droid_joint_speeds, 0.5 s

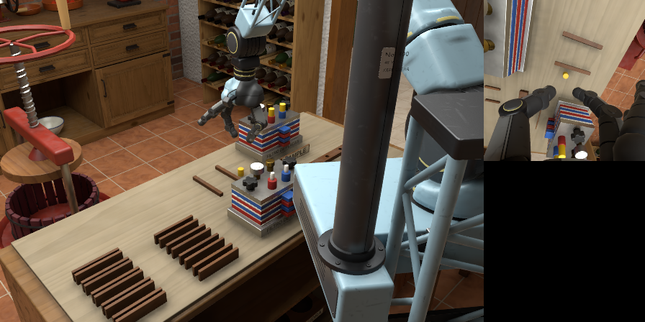R joints -19 47 4 98 -3 32 -28, 712 271 166, 3 4 -100, 61 79 5, 30, tips 0 -28 176, 30 125 157, 0 26 178, -30 125 157. Torso joints 686. Base. Camera -529 393 810, 86 -8 -51, -10 -99 -1

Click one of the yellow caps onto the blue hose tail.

[-0.03, 0.28, -0.04, -0.15, 0.01, -0.12, 0.08, 0.80, 0.000, 0.000, 0.000, 0.000, 0.000, 0.000, 0.000, 0.000, 0.000, 0.000, 0.000, 0.000, 0.000, 0.000, 0.000, 0.000]
